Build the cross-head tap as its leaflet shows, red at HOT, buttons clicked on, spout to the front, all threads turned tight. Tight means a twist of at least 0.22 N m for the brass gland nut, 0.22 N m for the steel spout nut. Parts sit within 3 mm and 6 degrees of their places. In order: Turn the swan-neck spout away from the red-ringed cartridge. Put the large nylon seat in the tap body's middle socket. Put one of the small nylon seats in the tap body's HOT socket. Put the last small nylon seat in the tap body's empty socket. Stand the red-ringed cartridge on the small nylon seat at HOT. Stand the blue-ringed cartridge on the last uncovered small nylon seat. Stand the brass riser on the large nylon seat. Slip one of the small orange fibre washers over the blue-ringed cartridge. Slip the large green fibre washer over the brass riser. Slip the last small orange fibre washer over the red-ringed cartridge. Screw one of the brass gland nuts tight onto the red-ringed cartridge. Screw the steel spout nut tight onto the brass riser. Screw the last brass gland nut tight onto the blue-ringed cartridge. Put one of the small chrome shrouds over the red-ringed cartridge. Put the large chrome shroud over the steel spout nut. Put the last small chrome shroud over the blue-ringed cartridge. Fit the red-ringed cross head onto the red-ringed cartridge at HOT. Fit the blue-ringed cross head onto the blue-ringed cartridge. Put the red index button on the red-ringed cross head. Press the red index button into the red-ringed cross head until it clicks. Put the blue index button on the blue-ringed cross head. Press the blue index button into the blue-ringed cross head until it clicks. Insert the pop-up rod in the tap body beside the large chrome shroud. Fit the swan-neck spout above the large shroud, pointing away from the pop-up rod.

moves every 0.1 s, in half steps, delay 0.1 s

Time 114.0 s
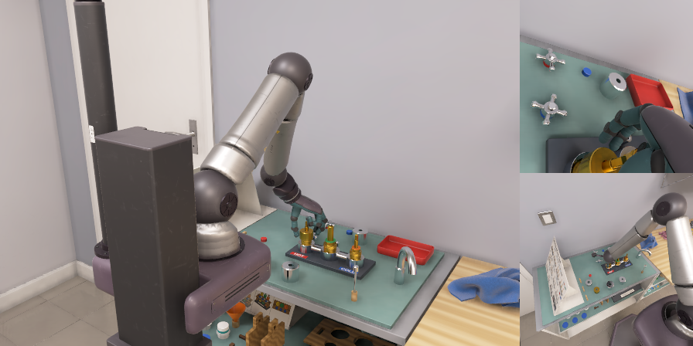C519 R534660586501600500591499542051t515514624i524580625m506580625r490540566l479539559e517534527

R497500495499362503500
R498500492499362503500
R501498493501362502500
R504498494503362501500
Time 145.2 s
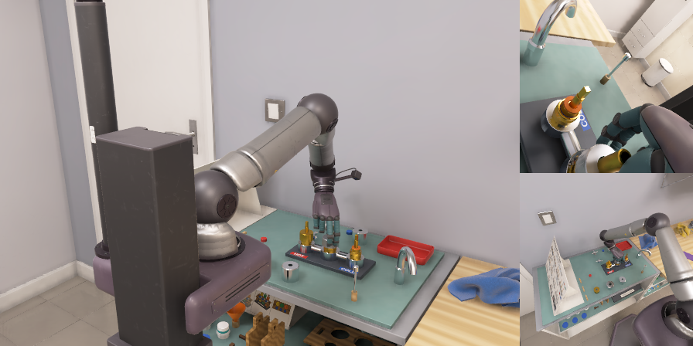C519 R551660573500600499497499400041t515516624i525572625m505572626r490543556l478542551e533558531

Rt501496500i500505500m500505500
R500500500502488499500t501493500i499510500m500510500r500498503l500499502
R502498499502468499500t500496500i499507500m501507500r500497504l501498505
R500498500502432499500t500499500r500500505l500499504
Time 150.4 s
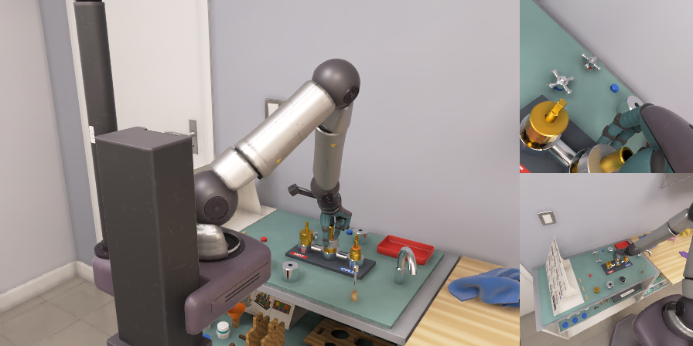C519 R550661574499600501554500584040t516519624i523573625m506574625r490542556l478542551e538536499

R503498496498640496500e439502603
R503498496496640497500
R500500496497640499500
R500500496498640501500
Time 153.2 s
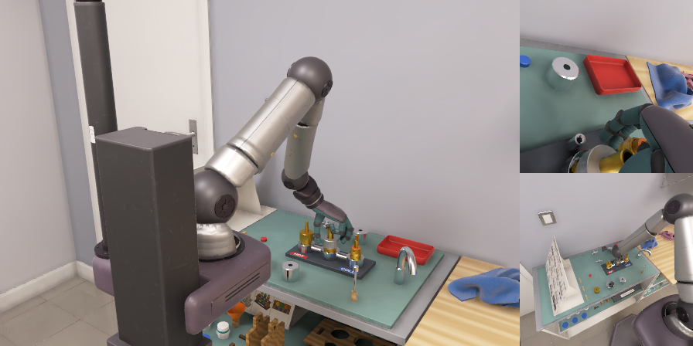C519 R551661574501600500598500520057t515511625i524583625m506582626r490540566l478539559e527536519

R496500493501362502500e555494404
R496500493501362502500e575516390
R499500494501362502500e585536383
R502498495501362502500
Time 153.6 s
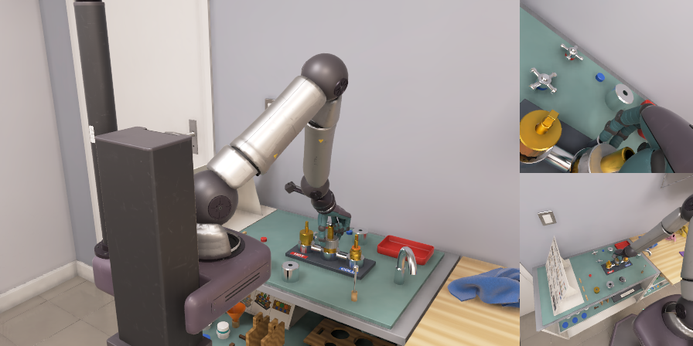C519 R550661574500600499555501583057t515511625i524583625m506582626r490540566l479539559e533534506

R505498496503362501500
R505498496503362501500e569574435
R506498495503362501500
R505498497503362501500
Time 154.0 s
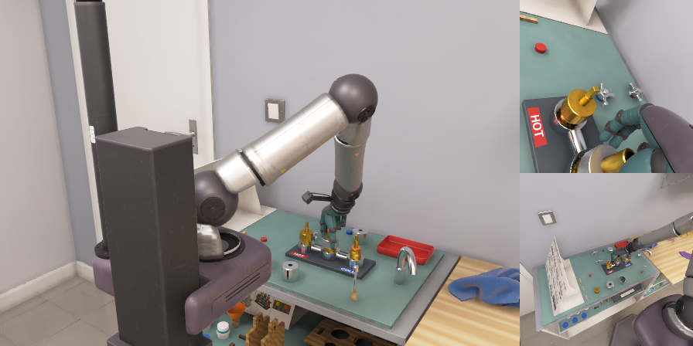C519 R550661574500600499480501598057t515511625i524583625m506582626r490540566l479539559e546542491

R505498497501362502500
R505498497501362502500
R504498498498362501500
R502498499498362501500
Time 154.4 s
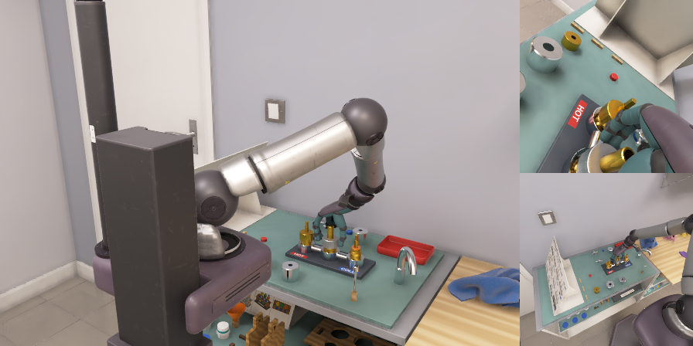C519 R550661573501600500416500555057t515511625i524583625m506582626r490540566l479539559e552555493

R502498499498362501500t500505500i500495500m500495500
R502500499498362501500
R500498500498386501500t500505500i500495500m500495500
R498498501498428501500t500504500i500495500m500495500
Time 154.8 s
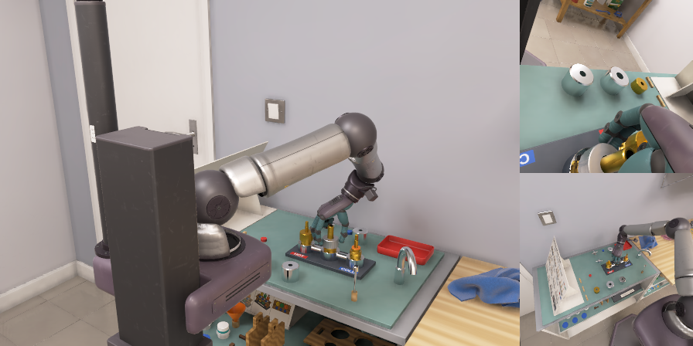C519 R551661573500600501402500480048t515515625i524578626m506578626r490540566l479539559e551565508

Rt500504500i500495500m500495500
R500498500t499499500i500495500m500494500
Rt499505499i500497499m500497499
Rt500519496i499492498m500491497r500500498l500501498
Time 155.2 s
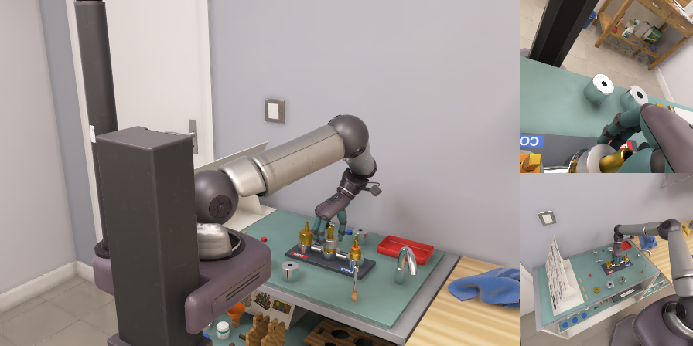C519 R550661573500600500409500459044t516515625i524574626m506574626r490540566l479539559e548568515

R500500500500508500500t502532492i499486497m500486495r500500497l501500497
R500498500500544500500t502534490i498483496m499483494r500500497l501501497
R499498498500586500500t502534490i498482496m499481494r500500497l501501498
R499498498502620499500r500500497l500500498
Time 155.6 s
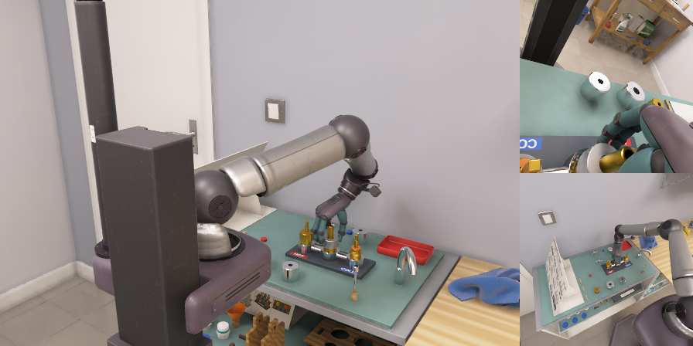C519 R551661573500600499405500470040t516519624i524573625m506574625r490540563l479540556e548568515

R500498500502636499500r500500497l500500498
R500498500502642499500t502534489r500500497l500500498
R500500500500642500500
R502500499500642500500r500501498l500501498
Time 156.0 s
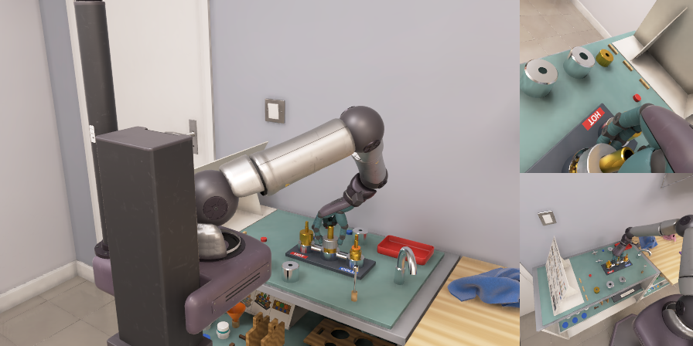C519 R550661573500600499409501542040t516518624i524573625m506573626r490540559l479540554e552560500

R502498499502642499500
R502498499502642499500
R502498499502642499500r499501499l500501499
R501500497502642499500
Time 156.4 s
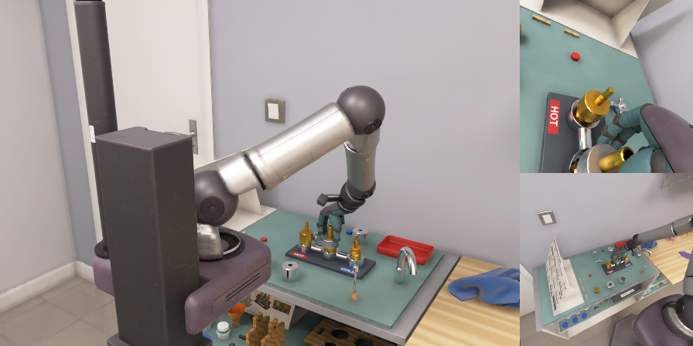C519 R550661574499600499468501595040t516518624i524573625m506573626r490541558l478541552e549548489

R501500497501642497500
R501500497499640498500t502535489r500501499l500500499e417438603
R503498496498640496500
R503498496498640496500e407468623
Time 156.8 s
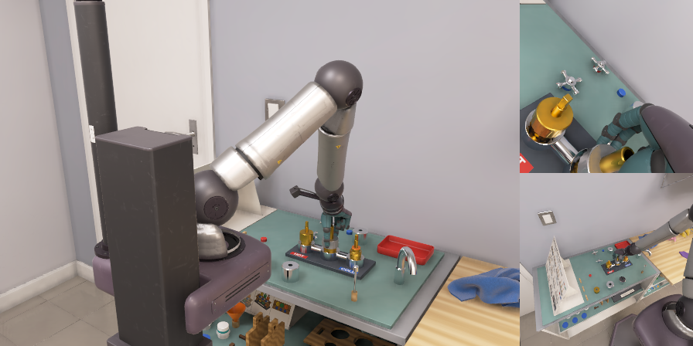C519 R550661574498600500546500589040t516518624i524572625m506573626r490542556l478542551e539536498

R503498496498642496500
R503498496499642498500
R502500495497642499500e461528584
R500500496497640499500
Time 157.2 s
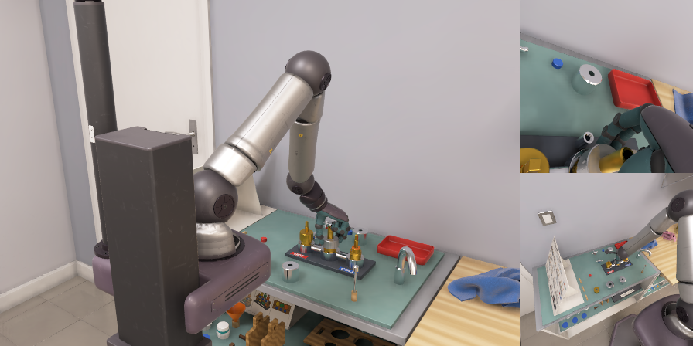C519 R551661574500600501596500529040t516518624i524572625m506573626r490542556l478542551e526533516

R498500496496640502500
R498500496498640501500
R498500496498640501500
R498500496498640501500
